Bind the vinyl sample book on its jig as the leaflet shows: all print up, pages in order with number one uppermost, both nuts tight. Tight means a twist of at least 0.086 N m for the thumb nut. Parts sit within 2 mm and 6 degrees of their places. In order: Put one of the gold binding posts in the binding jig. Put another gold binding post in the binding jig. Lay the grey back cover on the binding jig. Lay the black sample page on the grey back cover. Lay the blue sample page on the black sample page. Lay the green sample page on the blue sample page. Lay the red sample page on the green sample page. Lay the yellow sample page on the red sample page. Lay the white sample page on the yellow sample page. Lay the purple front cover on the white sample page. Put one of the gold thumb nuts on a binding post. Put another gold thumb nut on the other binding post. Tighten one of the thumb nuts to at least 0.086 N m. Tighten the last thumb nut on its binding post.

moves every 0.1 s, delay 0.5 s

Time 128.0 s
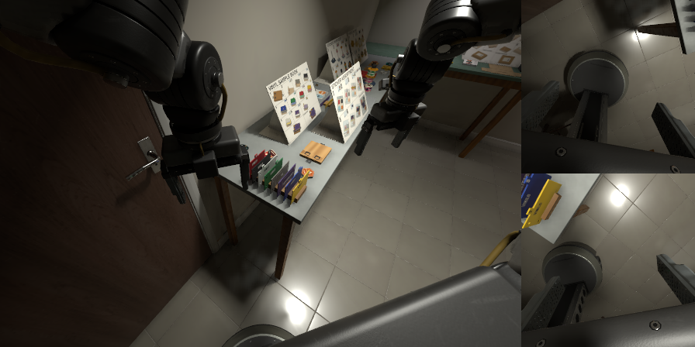C546 R580587356500600500596500528110e615498308 L478578310500600500596500528110e433477271 E484546

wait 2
R501499499500499500500
R504498499500498501500
R506498498501498501500
R508497497501496501500
R511496496501495502500
R512496495502494503500e513501486
R513496494502492503500
R514496493502491503500
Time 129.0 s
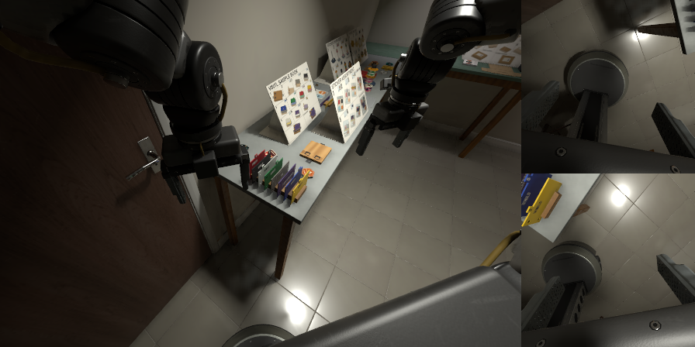C546 R581587356499600500595501530110e616498307 L478578310500600500596500528110e434477271 E484546

R515497492502490504500
R516498491503488505500e519507480
R515500490503487505500
R513501489504485505500
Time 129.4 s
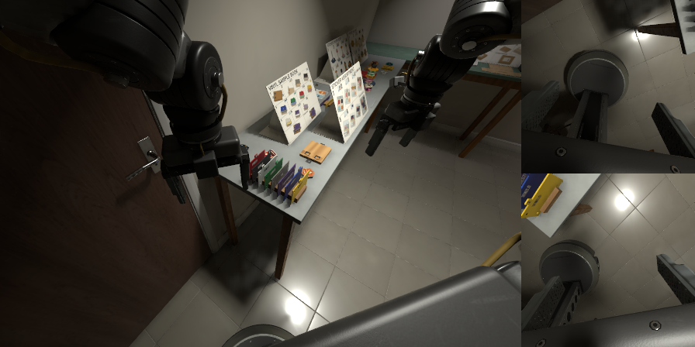C546 R586585354496600502593503538110e621499302 L478578310500600500596500528110e434477271 E484546

R510503488505484506500
R508505488505482507500e522519479
R505507489506480508500e520521480
R500508489507478508500
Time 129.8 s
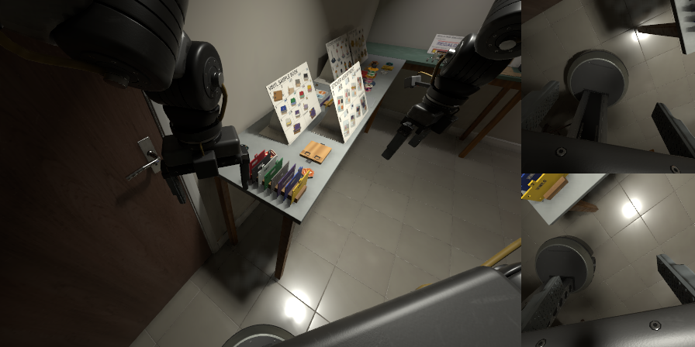C546 R593584350487599505583508555110e631503292 L478578310500600500596500528110e433477271 E484546

R495510489508476509500
R491511490509475509500
R486511491511473509500
R480511493513471510500e513537496
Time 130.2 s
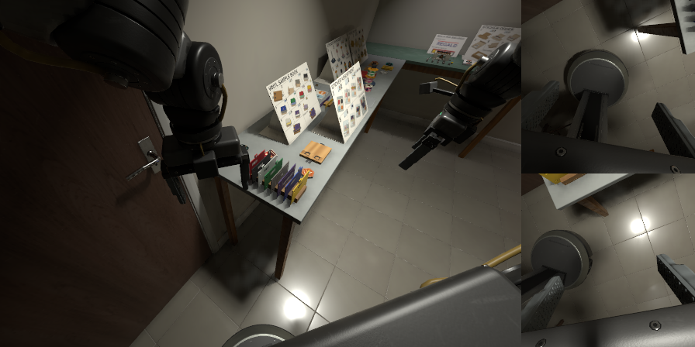C546 R597586345475596508564510576110e641512283 L478578310500600500596500528110e433477271 E484546

R475510494515470510500e511541500
R471509495516468510500e507539506
R467507496518466510500e503536511
R462504496520465510500e500536516
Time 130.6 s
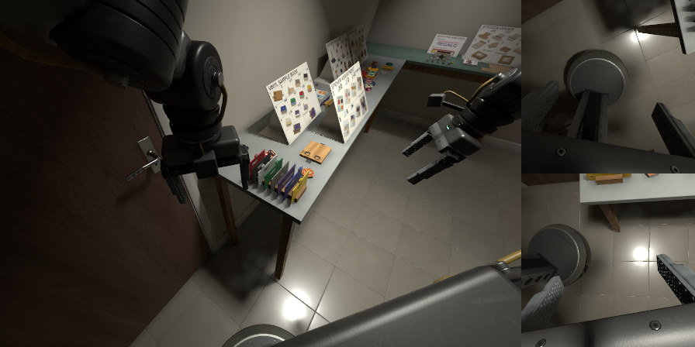C546 R593591341458590509529504596110e649525277 L478578310500600500596500528110e433477271 E484546

R458501496522465510500e496533521
R456498496523464509500
R455495495525463509500e489525528
R455492493526462509500e487518531
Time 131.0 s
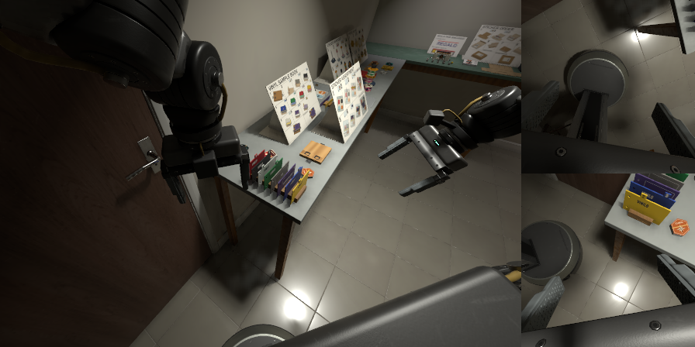C546 R581595339441581505482481596110e652543280 L478578310500600500596500528110e433477271 E484546

R455489492527462508500e483511534
R456488490528462508500e481506535
R459487488528462508500e480500534
R462486487528462507500e477495535
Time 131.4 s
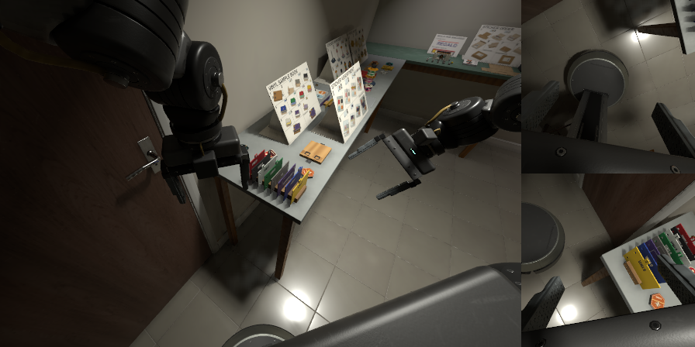C546 R564595337431572497445451567110e650553287 L478578310500600500596500528110e433477271 E484546

R465486486528463506500e476489534
R468487485528463505500e474482531
R473488485527464504500e475478528
R477489485526465503500e474476525
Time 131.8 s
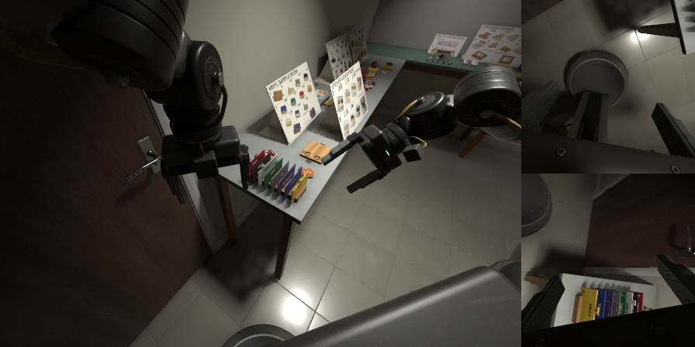C546 R543589332428567482433426494110e640559306 L478578310500600500596500528110e434477271 E484546

R480490485525465502500e474472523
R484491486524466501500e475467518
R488492487523467500500e478464513
R492493489521469500500e479465508
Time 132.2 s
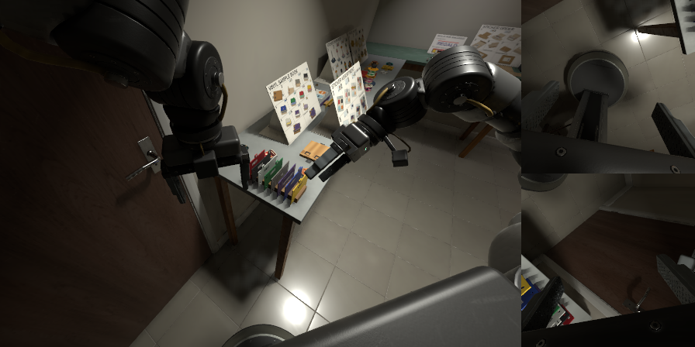C546 R529584326436572473459438433110e629552319 L478578310500600500596500528110e434477271 E484546

R495494491519471498500e479466506
R497495493518472497500e478465504
R499495495516474497500e481466500
R501496496515477496500e483468497
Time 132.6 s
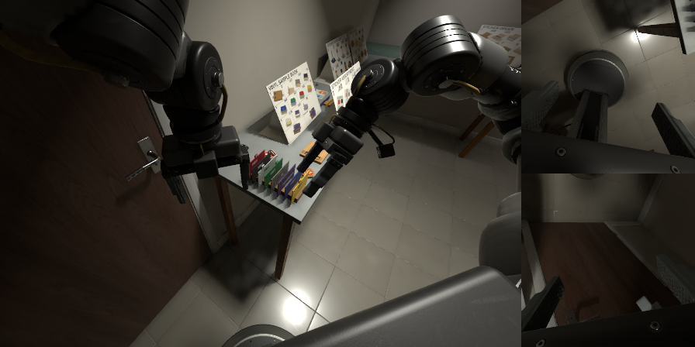C546 R522580320450581471505469405110e618538327 L478578310500600500596500528110e434477271 E484546

R503496497514479496500e484470495
R503496498512481496500e486472494
R504496499510482495500e486473493
R504496500509484495500e487476492
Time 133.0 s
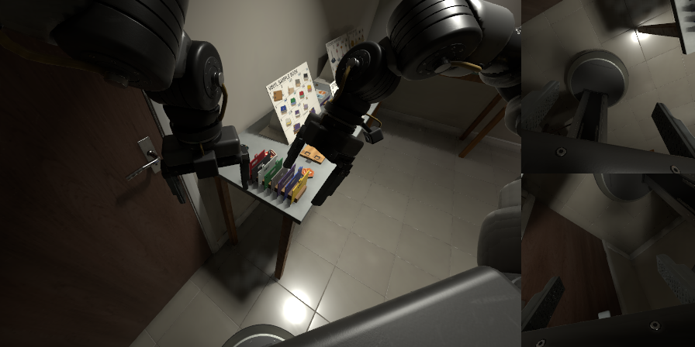C546 R521578317464590476544494410110e609523329 L478578310500600500596500528110e434477271 E484546

R504496500507487496500e490480492
R504497500506489496500e492483493
R504498500505491496500e492486495
R503498500504493497500e494489495
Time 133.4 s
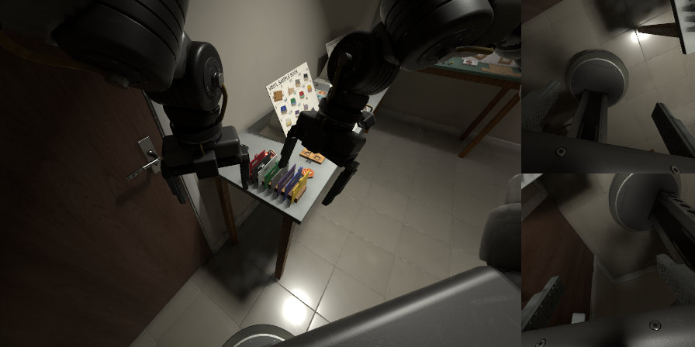C546 R522576316476596485569506428110e602510326 L478578310500600500596500528110e434477271 E484546

R502498500503496498500
R501499500502498499500
hold
hold
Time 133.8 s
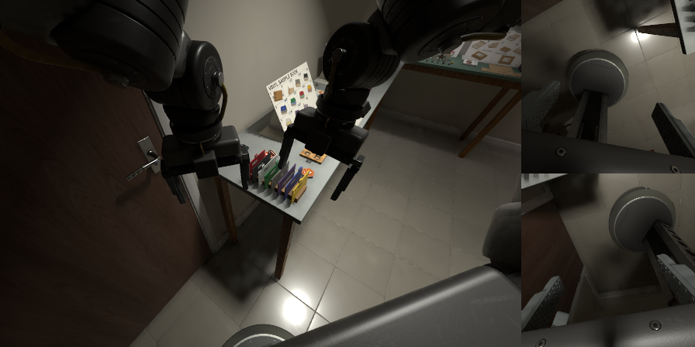C546 R524575316484598491581508442110e598503323 L478578310500600500596500528110e434477271 E484546

L497500499500490500500
L494500499500479500500
L490501498500468500500
L485501497500461500500
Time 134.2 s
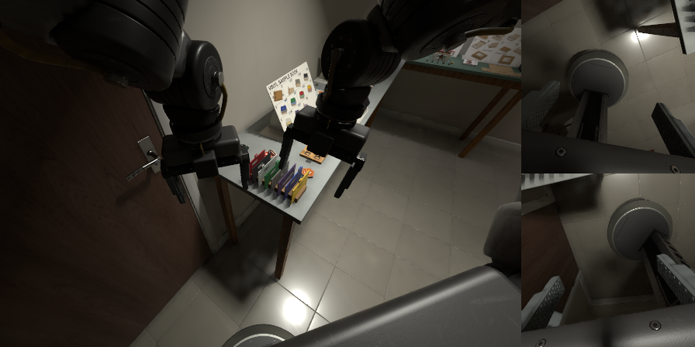C546 R524574316486599493584508446110e598501322 L478578310500600500596500528110e434477271 E484546

R500500500 L480502496500458500500e480501500
L476502496500457500500e478501498
L474502495500457500500e475502497
L471502495500457500500e473503495
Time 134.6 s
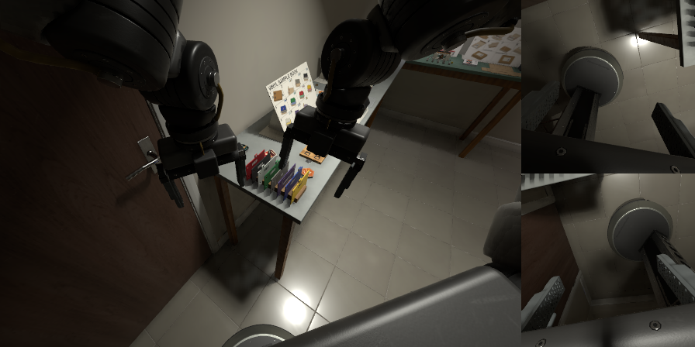C546 R524574316486599493584508446110e597501322 L476578310500600500584500555110e430478271 E484546

L470502495500457500500e473503494
L469502494500456500500e474503493
L470502494500457500500
L471502495500457501500
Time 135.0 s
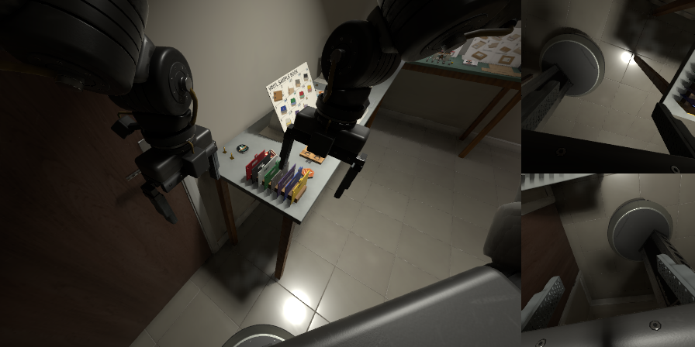C546 R525575316486599493583508446110e598501322 L466579308500600500534500594110e420479271 E484546

L471503495500458501500
L471503495500458500500e477504489
L471502494499458500500e478504488
L471501494500457500500e476506489
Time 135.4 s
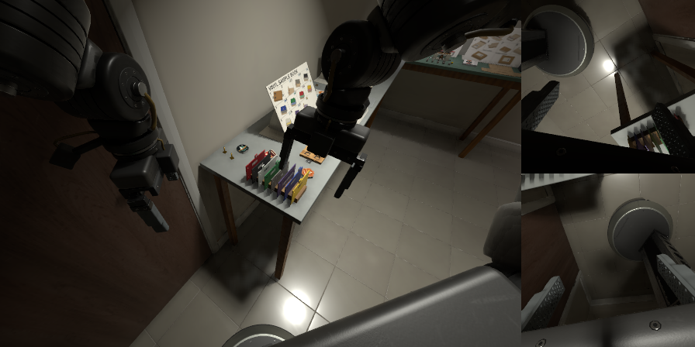C546 R525575316486599493583508446110e598501322 L452580306500600500468500595110e408480268 E484546

L473502495500457500500e472513493
L475502496500457500500e474513494
L479502497500458501500e482508493
L483501497500458501500e488504494
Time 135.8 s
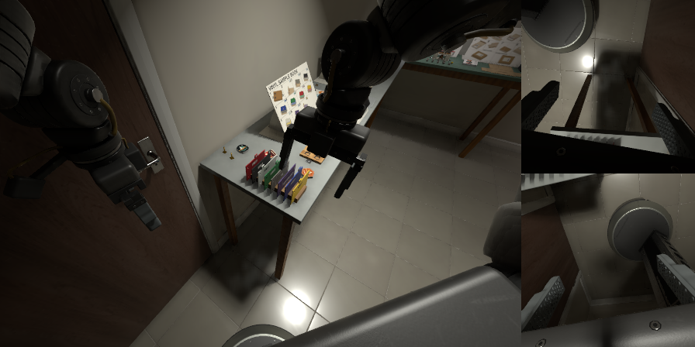C546 R525575316486599493583508446110e598501322 L440581304500600500417500556110e397482263 E484546

L489501498499465500500e492503495
L494500498500475500500
L497500499500486500500
hold
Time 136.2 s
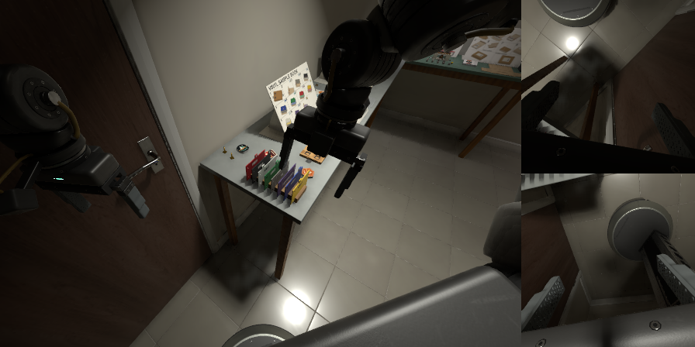C546 R525575316486599493584508446110e598501322 L429582302500600500400500494110e387487260 E484546

hold
hold
hold
B500500496
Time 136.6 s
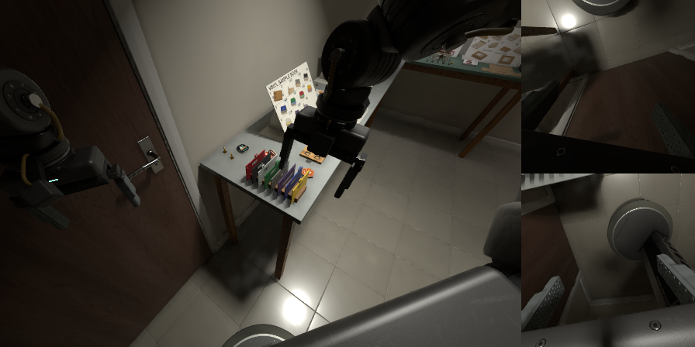C546 R525575316486599493583508446110e598501322 L425582301500600500410500457110e384488258 E484546

B500500489
B499500480
B499500472
B499500465
L502500500 B499500457
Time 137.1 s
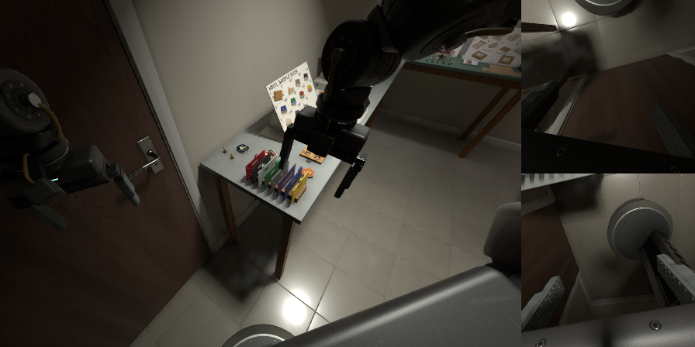C546 R525575316486599493584508446110e598501322 L425582301500600500410500455110e384488258 E484546

R501500500 L501500501 B499500451
B498500445
B498500439
B498500433
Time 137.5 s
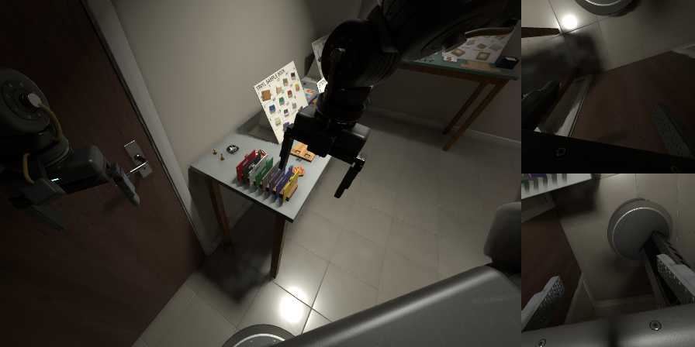C546 R525575316486599493584508446110e598501322 L425582301500600500410500456110e384488258 E484546

B498500430
R501500500 L501500500 B498500426
B498500422
B498500420
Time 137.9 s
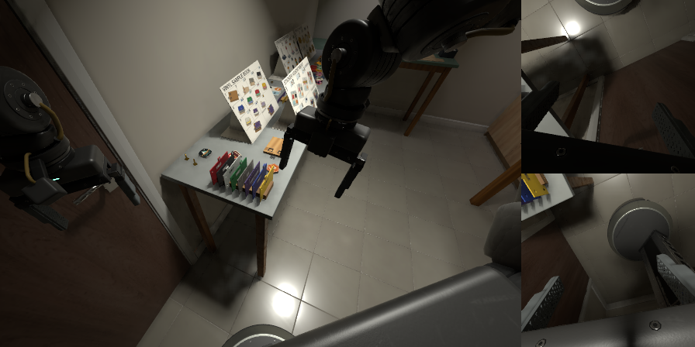C546 R525575316486599493584508446110e598501322 L425582301500600500410500456110e384488258 E484546

R501499499 B498500418
B498500418
B497500418
B497500419
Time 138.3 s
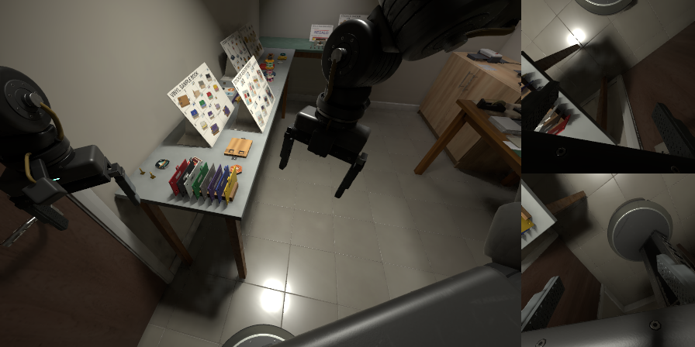C546 R525575316486599493583508446110e598501322 L425582301500600500410500456110e384488258 E484546

R500500499 B498500421
B498500422
B498500427
B498500430
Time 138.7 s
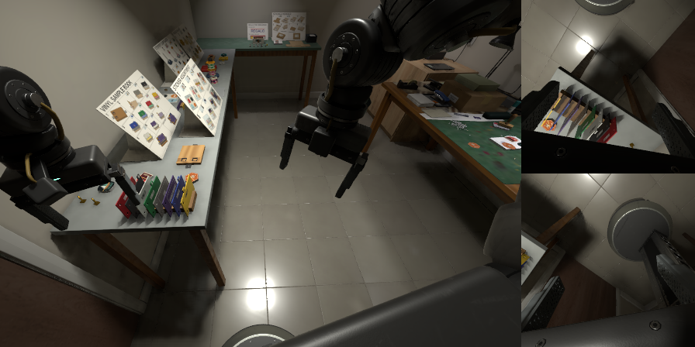C546 R525574316486599493583508446110e595501325 L425582301500600500410500456110e383488255 E484546

B498500434
B498500442
B498500446
B499500452
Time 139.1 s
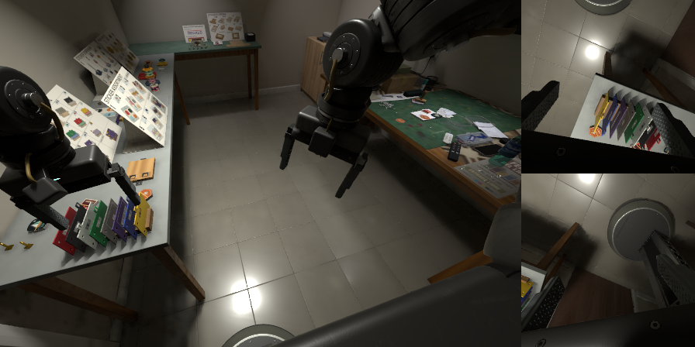C546 R525575316486599493583508446110e598501322 L425582301500600500410500456110e384488258 E484546

R498500500 B499500459
L499500500 B499500467
L499500499 B499500475
B499500482
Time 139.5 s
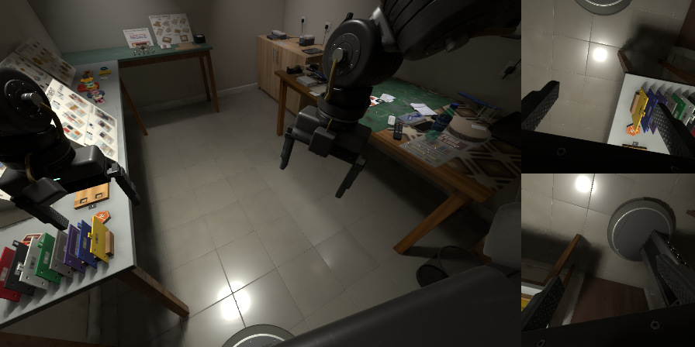C546 R525575316486599493583508446110e598501322 L425582301500600500410500456110e384488259 E484546

L499500499 B500500490
hold
L499500500 B505500501
B512500502
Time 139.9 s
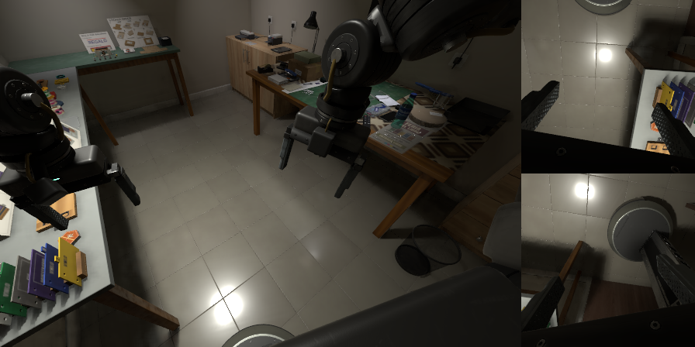C546 R525575316486599493583508446110e598501322 L425582301500600500410500456110e384488258 E484546

B519500502
B524500502
R499501503 B530500502
B537500503
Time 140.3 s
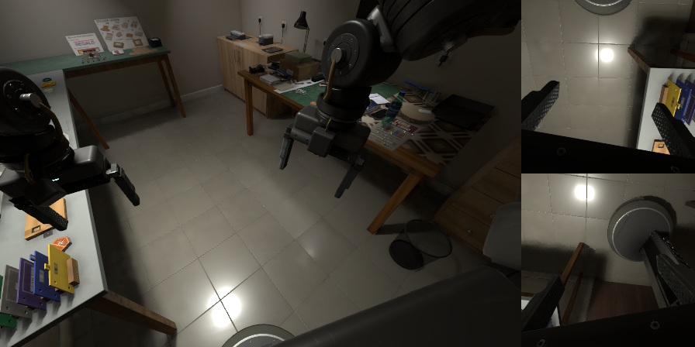C546 R525574316486599493583508446110e598501323 L425582301500600500410500456110e384488259 E484546

B542500503
B547500503
B552500503
B556500503
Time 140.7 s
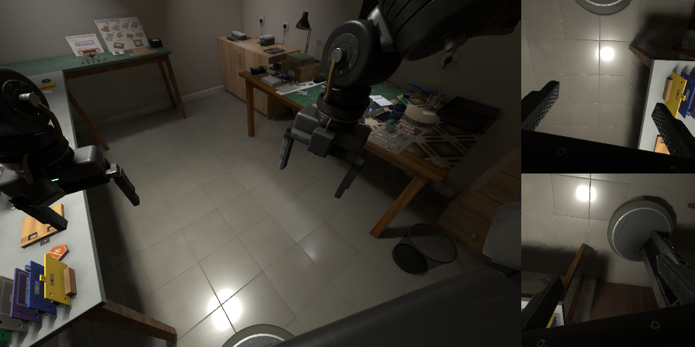C546 R525575316486599493583508446110e598501322 L425582301500600500410500456110e384488258 E484546

B560500503
B563500503
B567500503
B569500504
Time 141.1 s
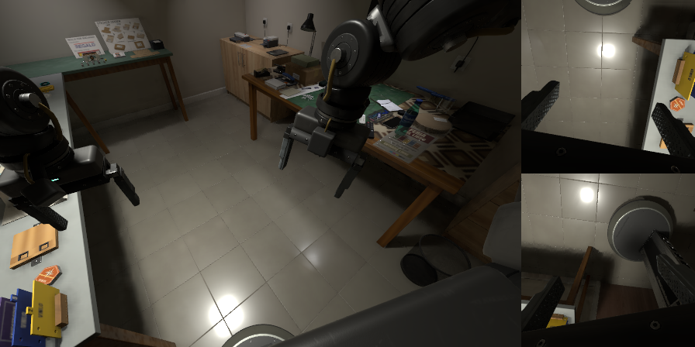C546 R525574316486599493584508446110e598501322 L425582301500600500410500456110e384488258 E484546

B571500504
B571500504
B571500504
B571500504
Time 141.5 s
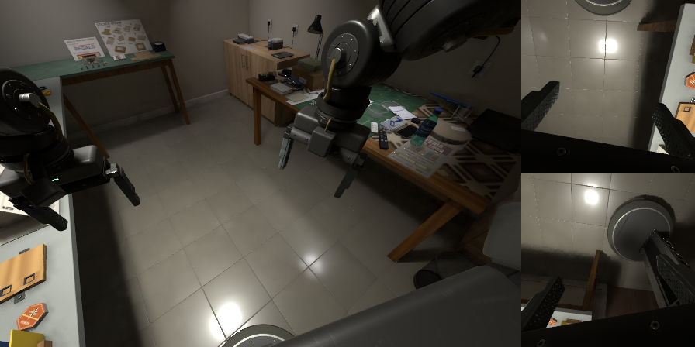C546 R524574316486599493584508446110e598501322 L425582301500600500410500456110e384488258 E484546

B571500503
B571500503
B567501503
B565501504
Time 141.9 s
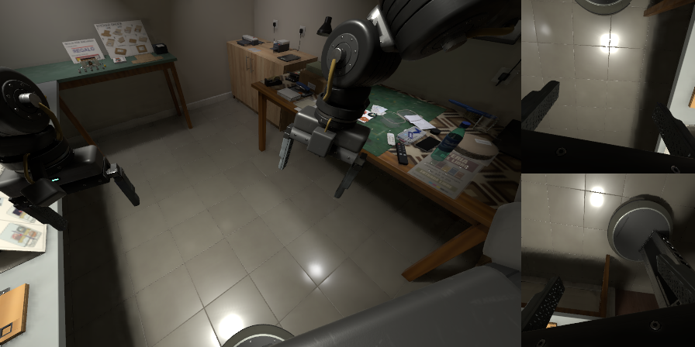C546 R525575316486599493584508446110e599501318 L425582301500600500410500456110e385488254 E484546

B563500502
B560500501
B556500502
B551500502
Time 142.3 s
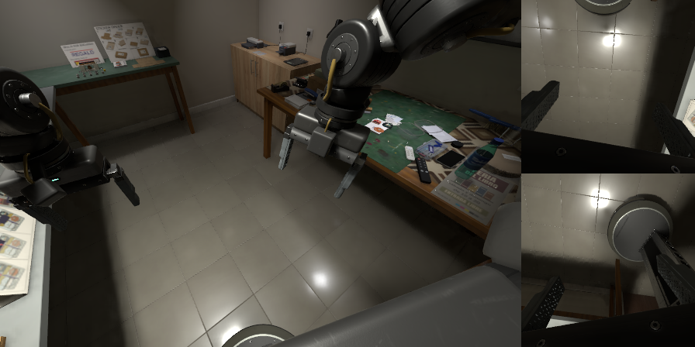C546 R525575316486599493583508446110e598501322 L425582301500600500410500456110e384488258 E484546

B547500502
B542500502
B536500502
B530500502
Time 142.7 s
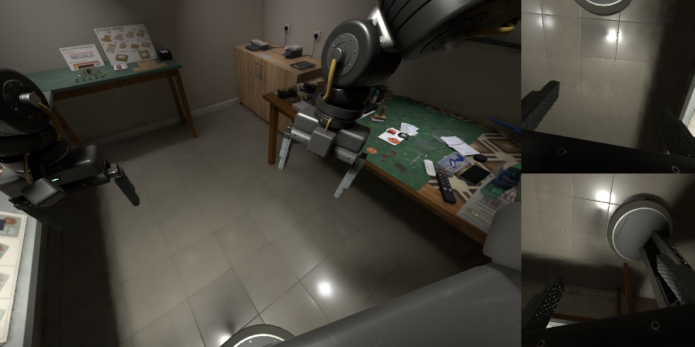C546 R525575316486599493584508446110e598501322 L425582301500600500410500456110e384488258 E484546

B524500501
B518500501
B511500501
B505500500
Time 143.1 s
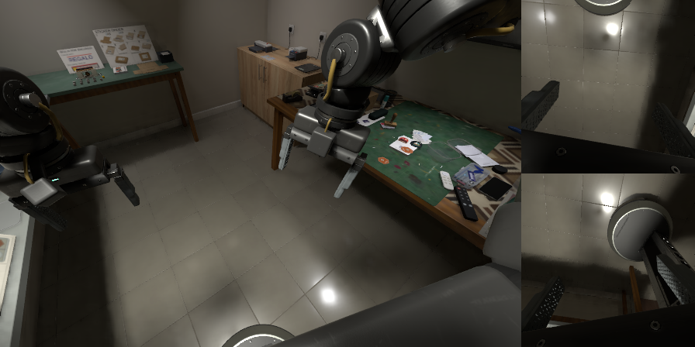C546 R525575316486599493584508446110e598501322 L425582301500600500410500456110e384488258 E484546

B501500502
B501500507
B502500515
B503500523
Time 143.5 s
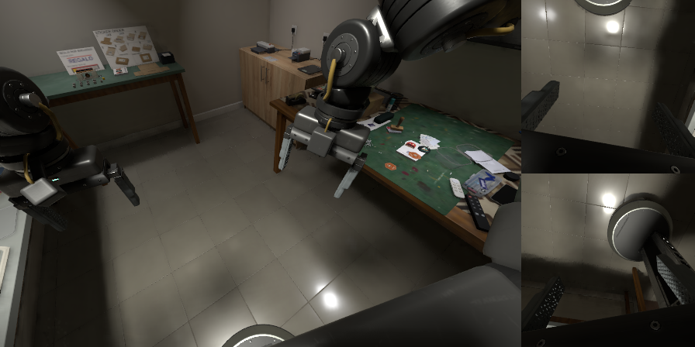C546 R525575316486599493584508446110e598501321 L425582301500600500410500456110e384488257 E484546

L498501501 B504500530
R498500501500499500500 B505500537
B505500543
B506501549
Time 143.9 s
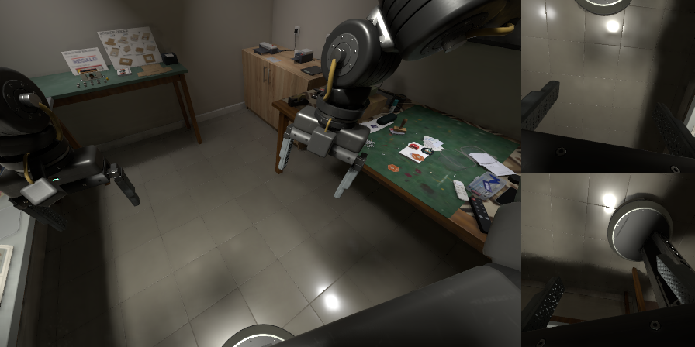C546 R524574316486599493583508446110e597501323 L425582301500600500410500456110e383488259 E484546

B507501555
R499500500 L499500500 B507501559
B508501564
L499500499 B509501568
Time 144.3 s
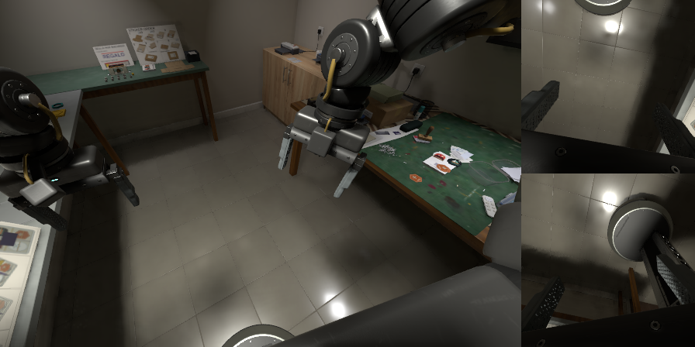C546 R524575316486599493584508446110e597501322 L425582301500600500410500456110e384488258 E484546

B509501573
B510501576
L499500499 B510501577
B510501580
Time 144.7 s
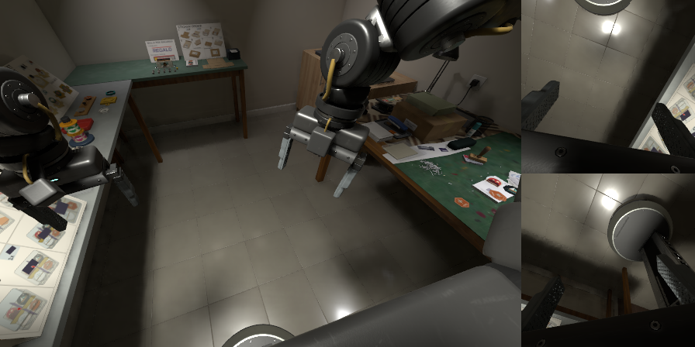C546 R524575316486599493584508446110e597501322 L425582301500600500410500456110e384488258 E484546

B510501582
B511501582
B511501582
B510501583
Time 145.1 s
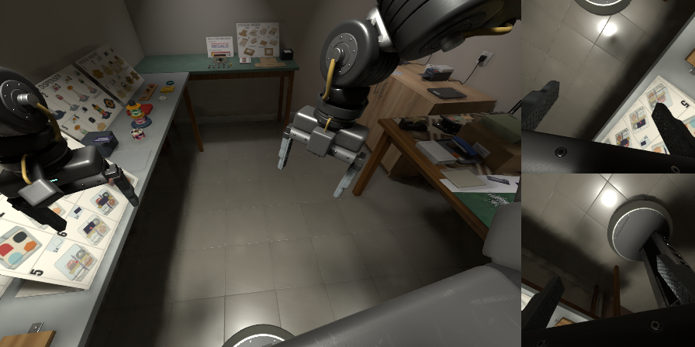C546 R524575316486599493584508446110e597501322 L425582301500600500410500456110e384488258 E484546

B510501581
B510501578
B510501577
B509501574
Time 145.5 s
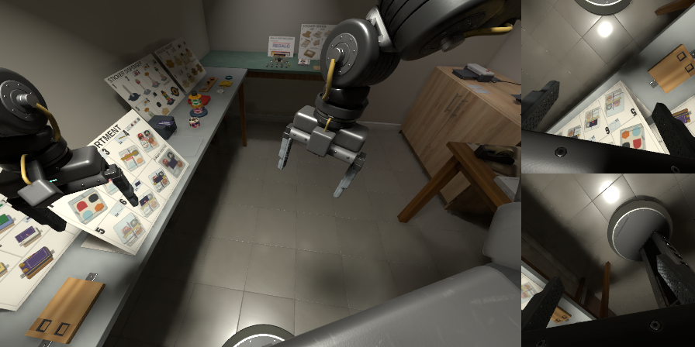C546 R524575316486599493584508446110e597501322 L425582301500600500410500456110e383488258 E484546

B509501570
B508501567
B508501563
B507501558
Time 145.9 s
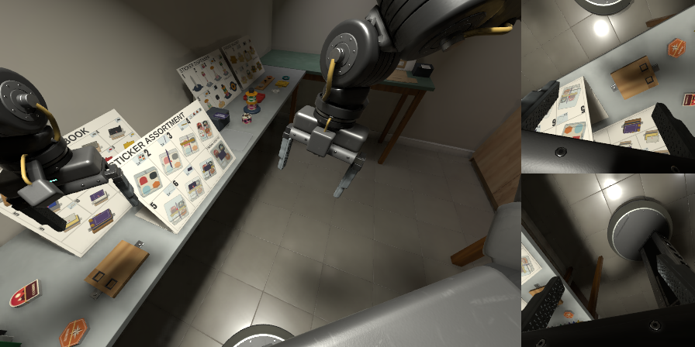C546 R524575316486599493584508446110e601501319 L425582301500600500410500456110e385488261 E484546

B506501552
B506501545
L501499500 B505501539
B504501533
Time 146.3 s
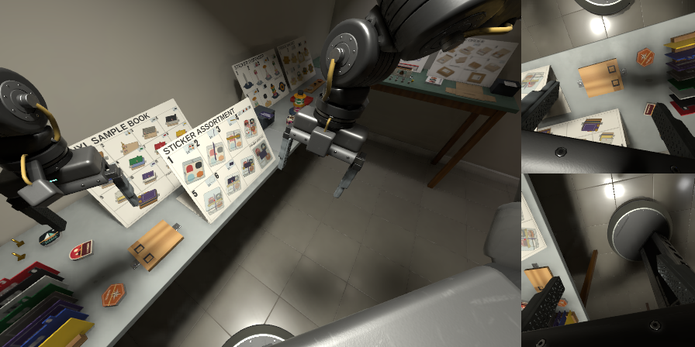C546 R524575316486599493584508446110e600501319 L425582301500600500410500456110e385488260 E484546

B503501527
L501500500 B502501519
R501500499 L501500500 B501501512
R502500499
